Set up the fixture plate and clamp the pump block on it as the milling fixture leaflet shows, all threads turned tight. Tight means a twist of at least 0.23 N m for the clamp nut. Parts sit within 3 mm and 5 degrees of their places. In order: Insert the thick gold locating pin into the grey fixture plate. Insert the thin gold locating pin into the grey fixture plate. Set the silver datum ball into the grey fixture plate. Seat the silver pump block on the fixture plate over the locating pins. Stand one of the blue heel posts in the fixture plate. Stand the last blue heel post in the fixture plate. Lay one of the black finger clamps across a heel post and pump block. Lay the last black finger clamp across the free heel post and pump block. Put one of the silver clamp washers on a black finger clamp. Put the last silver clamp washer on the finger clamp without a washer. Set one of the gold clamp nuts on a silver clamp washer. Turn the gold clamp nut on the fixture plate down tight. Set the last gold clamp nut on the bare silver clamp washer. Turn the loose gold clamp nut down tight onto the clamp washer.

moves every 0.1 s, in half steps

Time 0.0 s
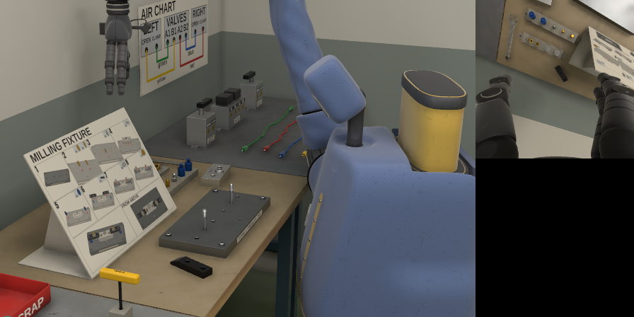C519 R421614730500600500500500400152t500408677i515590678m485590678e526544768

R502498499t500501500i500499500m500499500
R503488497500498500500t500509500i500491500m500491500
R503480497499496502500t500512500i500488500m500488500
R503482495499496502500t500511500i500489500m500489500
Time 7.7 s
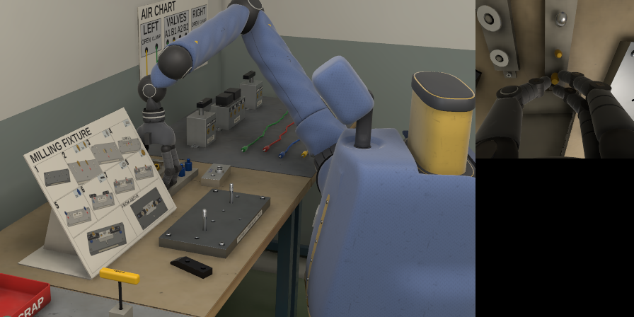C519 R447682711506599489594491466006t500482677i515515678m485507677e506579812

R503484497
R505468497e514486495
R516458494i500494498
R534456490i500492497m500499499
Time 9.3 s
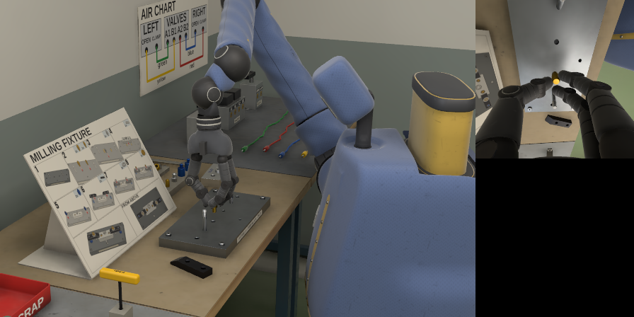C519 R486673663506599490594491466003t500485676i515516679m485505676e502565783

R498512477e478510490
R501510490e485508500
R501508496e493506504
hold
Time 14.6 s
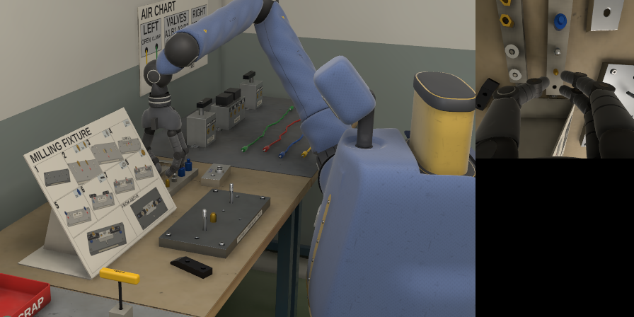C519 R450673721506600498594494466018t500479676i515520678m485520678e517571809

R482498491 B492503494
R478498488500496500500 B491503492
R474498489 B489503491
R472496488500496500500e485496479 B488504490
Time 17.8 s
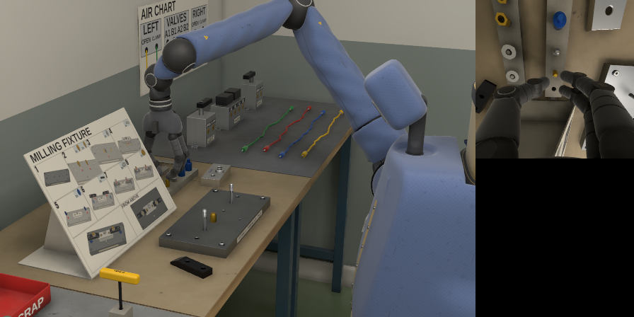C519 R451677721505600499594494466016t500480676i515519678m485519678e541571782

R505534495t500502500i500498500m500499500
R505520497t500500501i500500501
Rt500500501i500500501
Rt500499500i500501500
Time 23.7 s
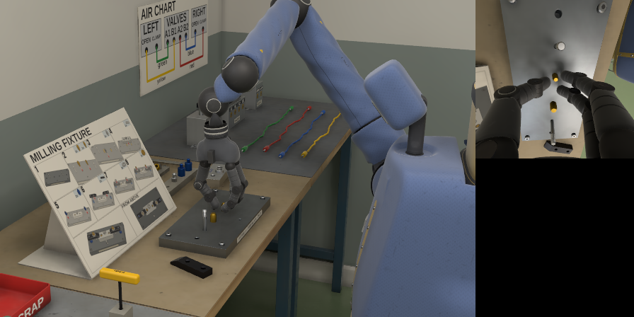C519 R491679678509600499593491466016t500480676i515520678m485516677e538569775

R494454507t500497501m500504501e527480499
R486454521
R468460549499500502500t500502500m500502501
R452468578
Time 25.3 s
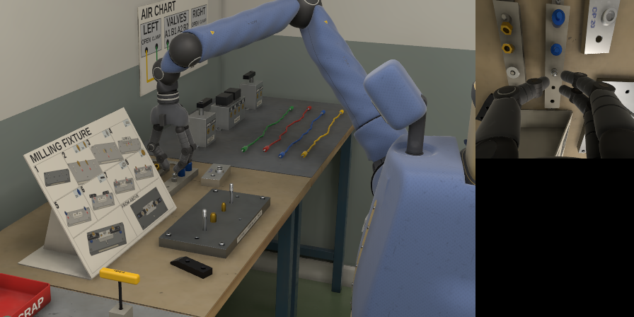C519 R455674732506600498594494466018t500479677i515520678m485519678e548570789

R501504498
R502502499500500500500
hold
hold
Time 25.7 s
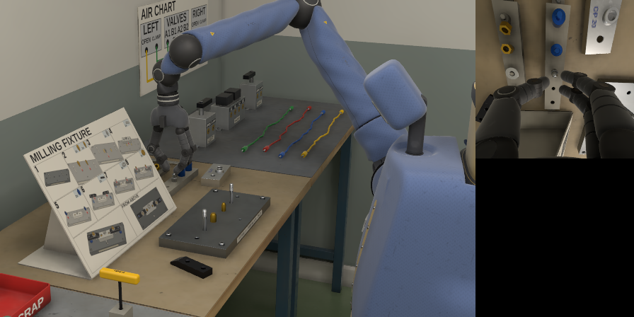C519 R455675732506600498594494466018t500479677i515520678m485519678e547571790

hold
R501512496
R501526496e488510505
R502532499
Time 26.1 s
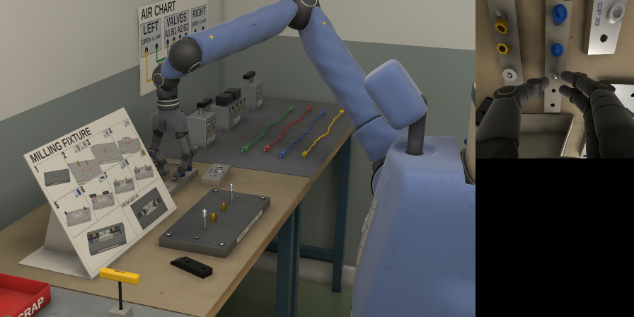C519 R455679731506600498594494466018t500479677i515520678m485519678e546572790

R503528497
R503516497
hold
R502496499
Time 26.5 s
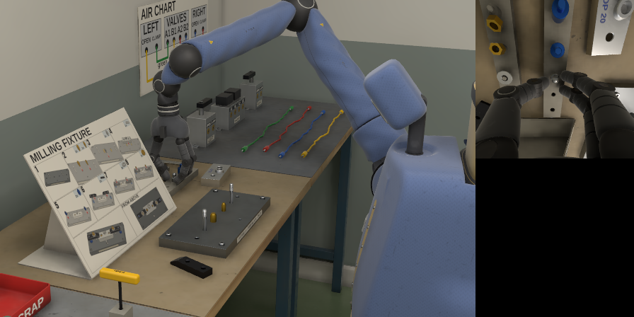C519 R455682731506600498594494466018t500479677i515520678m485519678e545574791

hold
Rt500504500i500496500m500495500
Rt500505500i500495500
Rt500505500m500494500
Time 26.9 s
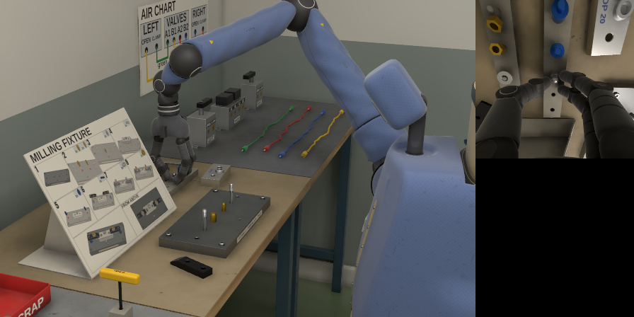C519 R455682731506600498594494466011t500483677i515517678m485516678e545574792

Rt500505500i500495500m500494500
Rt500505500i500495500m500494500
Rt500501500i500499500m500494500
Rt500502499i500499499m500499499
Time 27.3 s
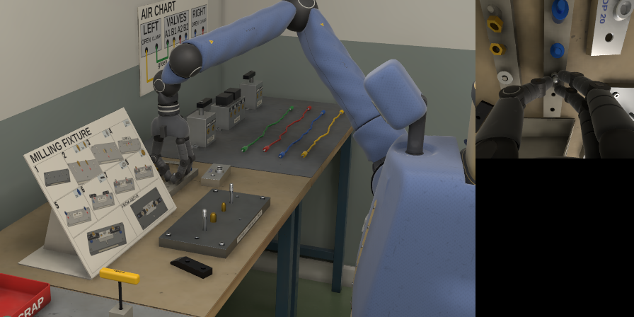C519 R455682731506600498594494466005t500485677i515515679m485509678e545574792

Rt500505498i500496499m500498499
Rt500506497i500495498m500498498
Rt500506498
Ri500495498
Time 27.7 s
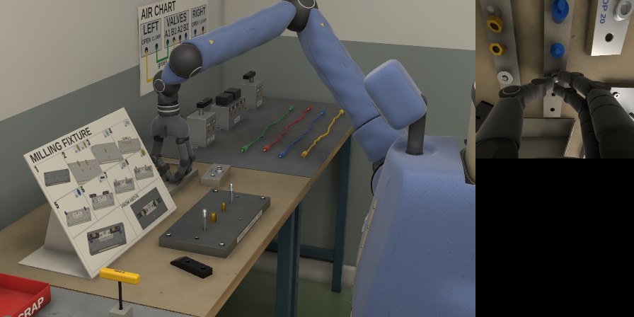C519 R455682731506600498594494466002t500487676i515514678m485508677e545574792

Ri500495498
hold
R502496499
R502484499
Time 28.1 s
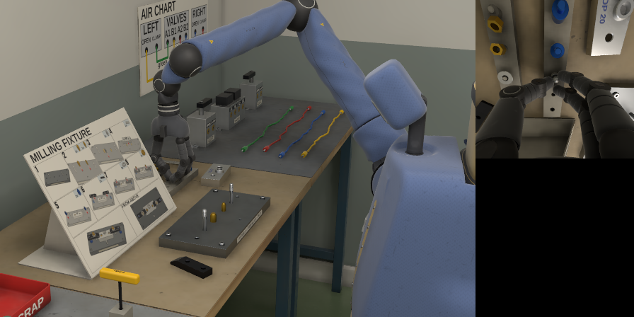C519 R455681732506600498594494466001t500487676i515514678m485507676e545573791

R503470497
R508458488
R517452474t500505498i500494498m500498500
R536454445
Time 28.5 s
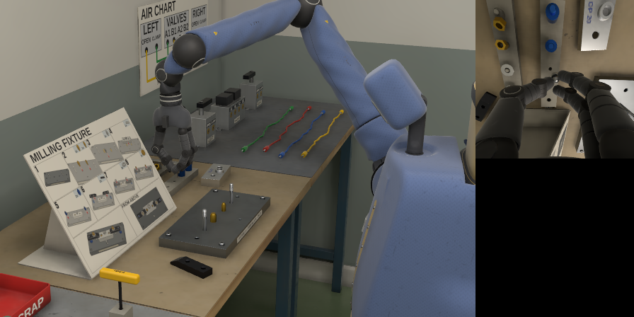C519 R458673728505600498594494466000t500488676i515514678m485507676e548570790

R554460417t500506497i500492497m500498499e515478477
R564470401e511480476
R568478396e503486480
R570486395e496492482
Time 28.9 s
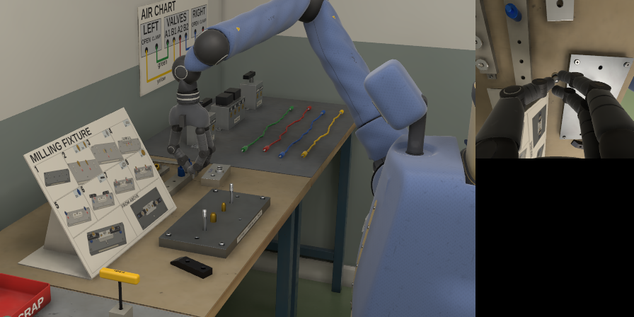C519 R472667708505600499594495466000t500489676i515514678m485505675e551566785

R570490395e493496481
R571496393e487498480
R571500393e482498476
R571504393e476500475
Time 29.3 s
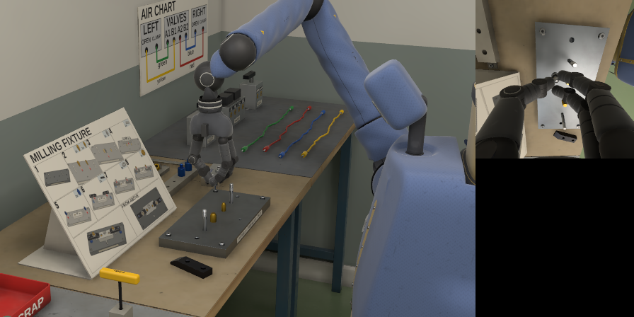C519 R487667686505600499594495466000t500489676i515514678m485505675e550563779

R570508395e470504471
R564516403e468508473
R555522418e466510474
R538522442e469512483
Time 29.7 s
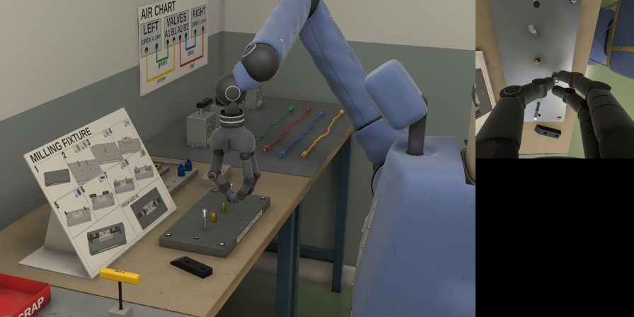C519 R500671667505600499594495466000t500489676i515514678m485505675e544563770

R522520465e475514493
R510516484e482514504
R504512493e488510507
R501506496e492508506
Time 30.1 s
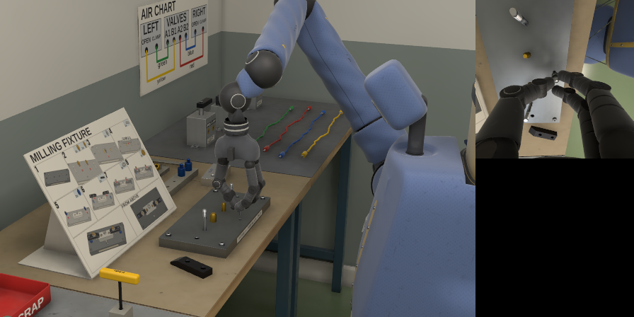C519 R502675664505600499594494466000t500489676i515514678m485505675e541565769

Re497504505
hold
R502498499
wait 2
R499508498501500496500
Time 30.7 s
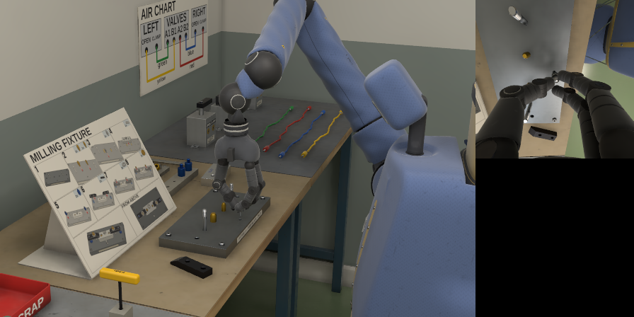C519 R502675664506600498594494466000t500489676i515514678m485505675e540565769

R499518498503500495500
R499520496
R501518496
R502518499
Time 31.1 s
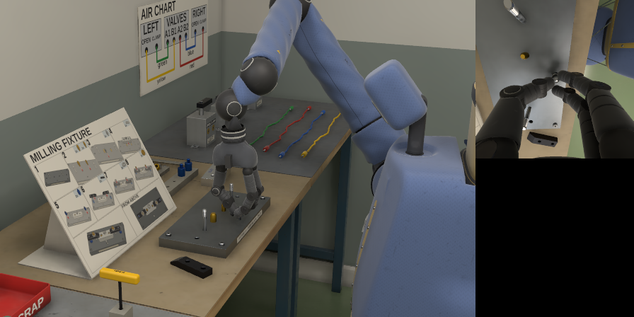C519 R502679664508600500594492466000t500489676i515514678m485505675e537567767

R502518499
R501510496
Rt500504499m500499500
hold
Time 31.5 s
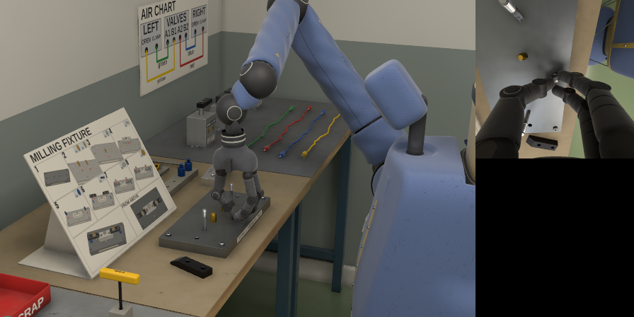C519 R502681664508600500594492466000t500489675i515514678m485505675e535568767

R502504499
Rt500503499i500494498
R501504498501500498500t500501500i500498500
Rt500499500i500501500m500501500
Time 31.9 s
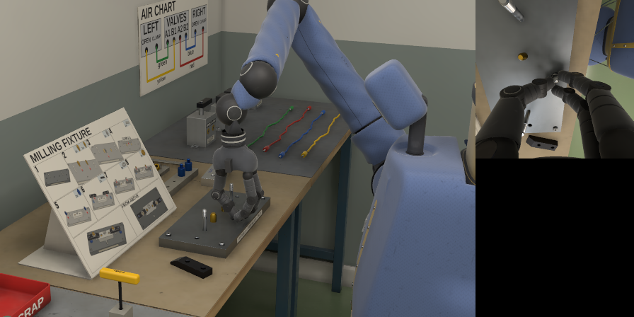C519 R502681664508600500594492466000t500489676i515514678m485505676e535568767

Rt500497500i500502500m500503500
Rt500496500i500503500m500504500
R502502499t500495500i500504500m500505500
R502498499499502502500t500485501i500513500m500516502
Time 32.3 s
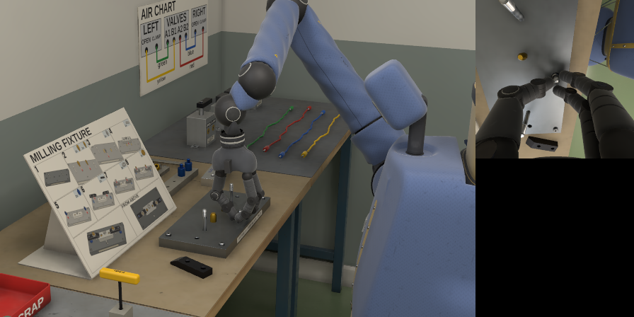C519 R502682664509600500594492466004t500486675i515518678m485508675e535568767

R502482499t500474501i500522499m500524502
R502462501t500465500i500526500m500526502e523482500
R495448509500508500500t500476500i500518500m500524501e531480506
R490446522500524500500t500490500i500508500
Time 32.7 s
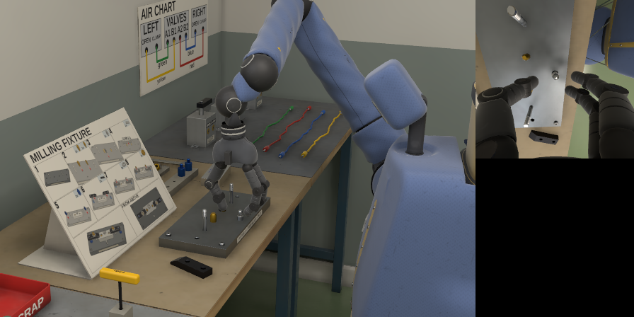C519 R501675665508600500593492463061t500454676i515542678m485534678e540565768

R477456546500548500500t500500501i500502500m500509500
R470466566502570501500m500504500
R466476578502580501500e523518566
R469480583501584502500t500501500e527518567
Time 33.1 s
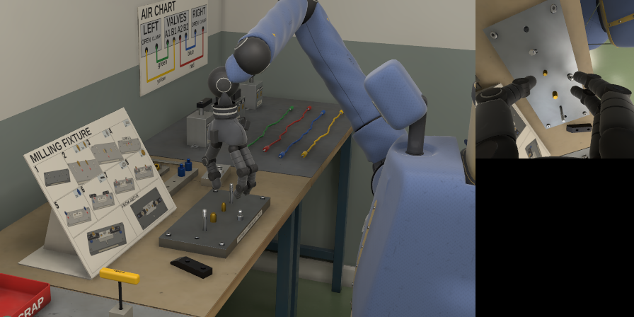C519 R495668678507600496566492425067t500454677i515544678m485543678e544568780

R473484584503586503500e525522567
R475490584504586501500e528518557
R478494583504586501500e548500544
R481494584504586501500e549498542
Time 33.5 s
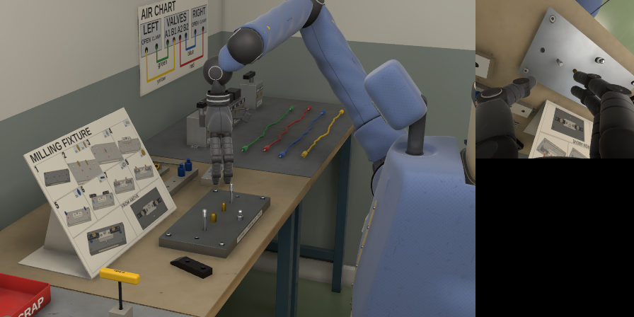C519 R488665697502600494507494400067t500454677i515544678m485543678e552571793

R488496584504586501500e545502541
R487502586504586501500e549498534
R491504587504586499500e544504535
R493504585504584499500e532516542
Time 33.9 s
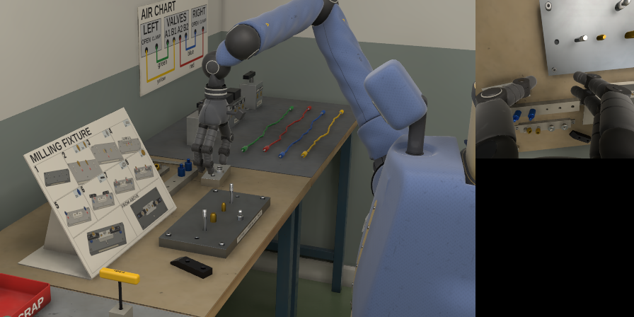C519 R485666716499600496446496416067t500454677i515544678m485543678e562571802

R497508586504584499500e541506534
R499510587502586499500e544500529
R504514586504586499500e535514539
R506522586504584499500e524530548
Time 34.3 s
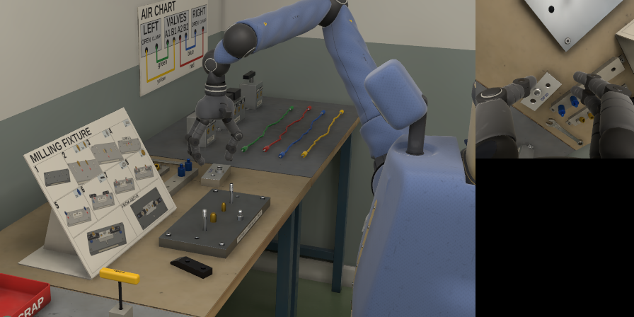C519 R484668735498600498406498466067t500454677i515544678m485543678e570573810

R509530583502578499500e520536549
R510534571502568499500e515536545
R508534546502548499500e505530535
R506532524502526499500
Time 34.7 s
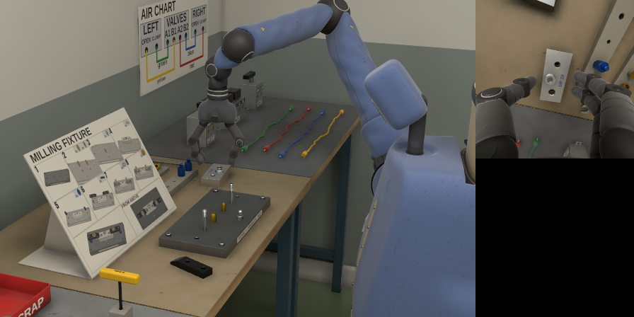C519 R485676751499600499401499515067t500454677i515544678m485543678e573581820

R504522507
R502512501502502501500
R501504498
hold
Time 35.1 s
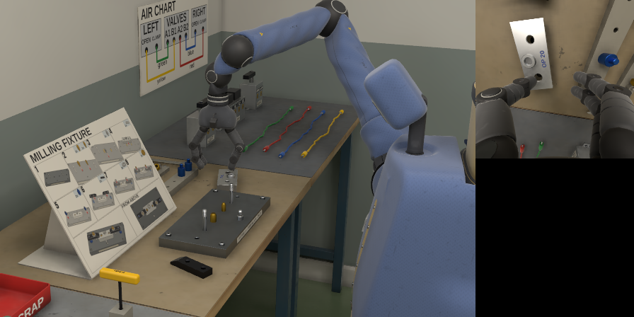C519 R486680752499600500402499519067t500454677i515544678m485543678e572582821

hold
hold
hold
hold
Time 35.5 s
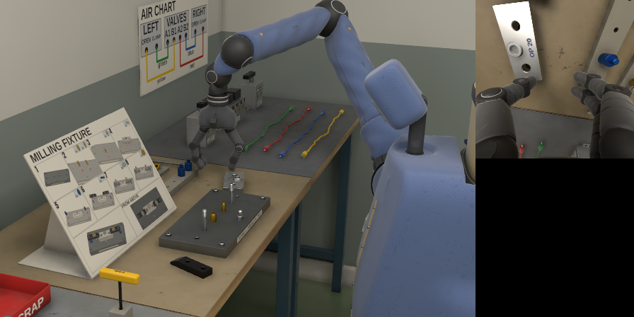C519 R486680752499600500402499519067t500454677i515544678m485543678e572582821

R507486489500498500500t500499500i500502500m500502500
R516474479500494500500
R532472457500484500500
R546478438500476500500t500499500e514482487
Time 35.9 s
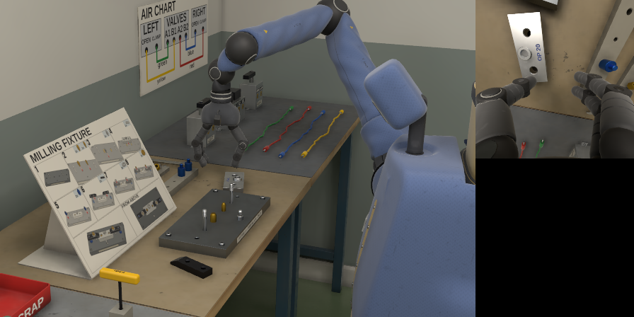C519 R489676748499600500401499513069t500454677i515545678m485545678e574580820

R549490434500476500500e511484489
R545500442500480500500
R529508460500486500500
R516512478498492499500
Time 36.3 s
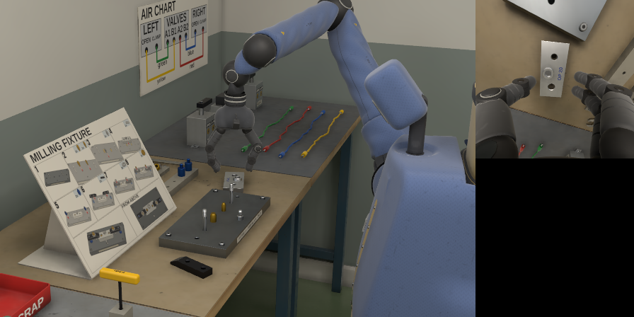C519 R498676737498600501400498498069t500453677i515545678m485545678e575577817

R508510488
R503506495
hold
R502500499
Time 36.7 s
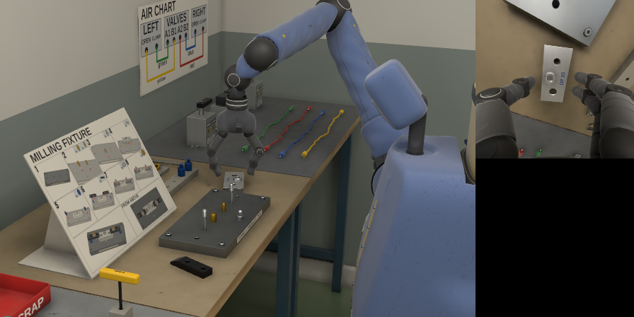C519 R499678735499600500400499497069t500453677i515545678m485545678e574578818

R502500499
hold
hold
hold
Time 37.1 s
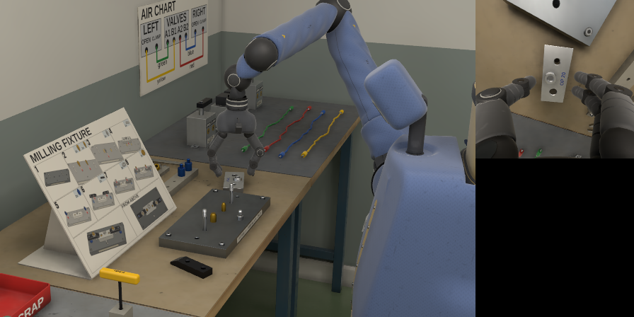C519 R499678735499600500400499497069t500453677i515545678m485545678e574579818

R501514498
R500530500502498501500
R500538500e485514508
R501534498500500500500e490514508
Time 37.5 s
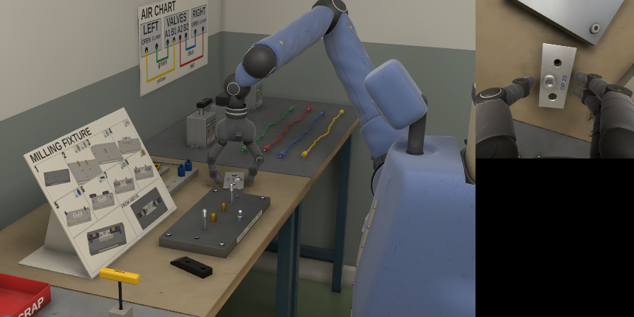C519 R499685736499600501400499496069t500453677i515545678m485545678e571580819

R501520496
hold
hold
hold
Rt500504500i500496500m500496500
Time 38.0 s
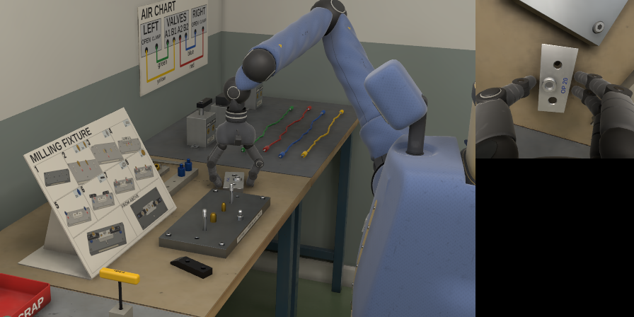C519 R499687736499600500400499497069t500453677i515545678m485545678e570581819

Rt500505500i500495500m500495500
Rt500505500
Rt500505500i500495500m500495500
Rt500505500i500495500m500495500
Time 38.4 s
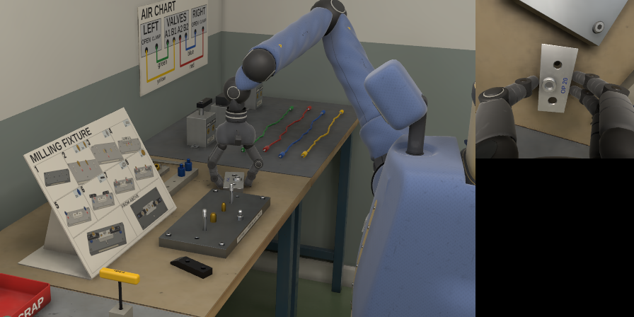C519 R499687736499600500400499497058t500459677i515540678m485539678e571581819

Rt500505500i500495500m500495500
Rt500505500i500495500m500495500
Rt500499500i500501500m500495500
Rt500505499i500496500
Rt500516496i500488498m500489498
Rt500526492i500480495m500482495
Rt500527491i500479494m500480494
Rt500528491i500478494m500479494
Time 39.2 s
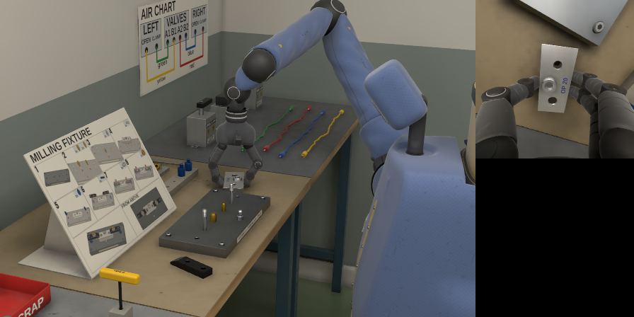C519 R499687736499600500400499497050t500464676i515537678m485535678e571582819

hold
hold
R501478498
R501458496500496500500
R500430484500484500500
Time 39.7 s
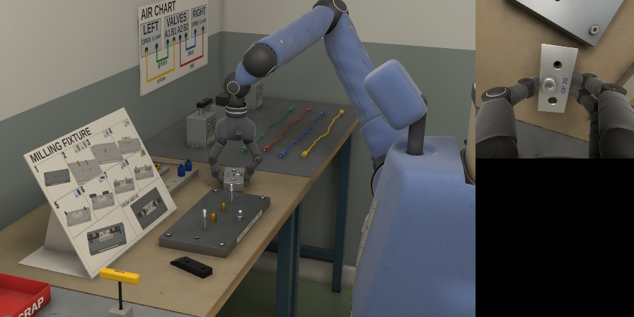C519 R499682735499600500400499494050t500463676i515537678m485535678e572580819

R497410472500470500500e522458466
R494412459502454501500e516452457
R493428450502442501500e504458455
R491446448500438500500e497466458
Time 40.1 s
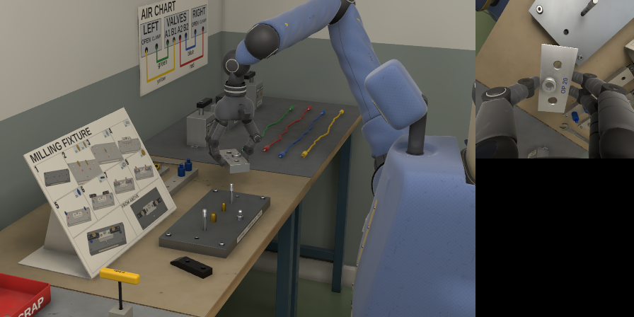C519 R498665726499600500409499459050t500464676i515537678m485535678e575571810

R492456446500436500500e494470459
R492464446500436500500e492476462
R492470446500438500500e490478462
R494474447500438500500e489478464
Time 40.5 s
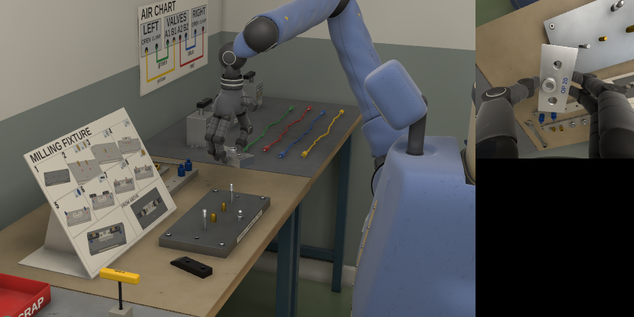C519 R496659715499600499438499422050t500464676i515537678m485535678e573565800

R494478447499438502500e489480466
R494482447499438502500e489482466
R493486448500436500500e487484463
R492488446500436500500e485484463
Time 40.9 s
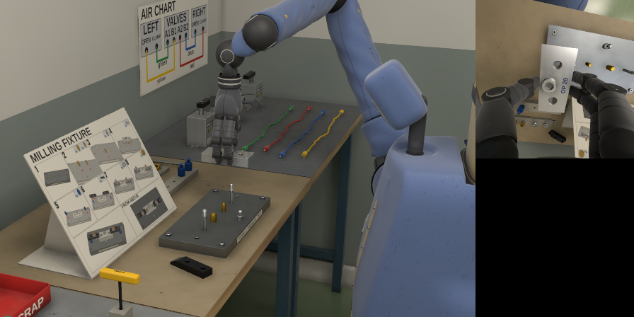C519 R494656704500600499481499402050t500464676i515537678m485535678e571560791

R492492446498438499500e485484463
R492494446498438499500e485486465
R494496447500438500500e483488462
R494500447499438502500e483488462
